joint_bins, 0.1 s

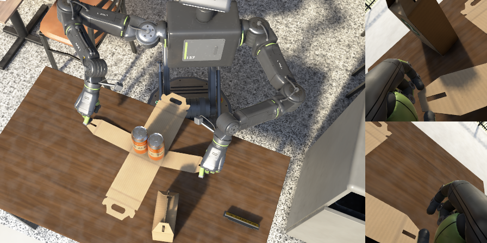R joints 65 111 -58 135 70 -69 61, 327 -448 107, 0 0 -100, 88 -48 0, 14, tips 17 26 105, 18 66 106, 6 45 63, -10 43 56, -22 42 51. L joints 89 19 -79 87 -115 72 -139, 558 -21 108, 0 0 -100, -88 48 0, 22, tips 16 -21 106, 17 -72 107, 6 -44 63, -10 -42 56, -22 -42 51. Torso joints 272. Base. Camera 1039 -216 1511, -43 8 -90, 7 100 5

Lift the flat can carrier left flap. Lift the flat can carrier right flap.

128 129 126 128 127 130 128 31 128 128 128 128 128 128 128 128 128 128 128 128 128 128 128 127 128 127 128 128 127 128 20 128 128 128 128 128 128 128 128 128 128 128 128 128 128 128 128 128 128 128
